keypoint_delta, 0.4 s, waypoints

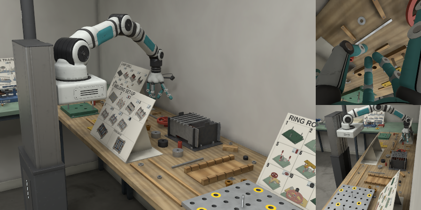R -9 522 2045, 0 100 0, -85 0 -52, 15, tips 0 -16 146, 110 -36 131, 9 13 147, -9 12 146, -113 -37 129. Base. Camera 654, 0 27 96, 100 -1 0

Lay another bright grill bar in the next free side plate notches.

R492620497505499503497499498t500500500i503499497m500500500r500500500l501500500 B500500500
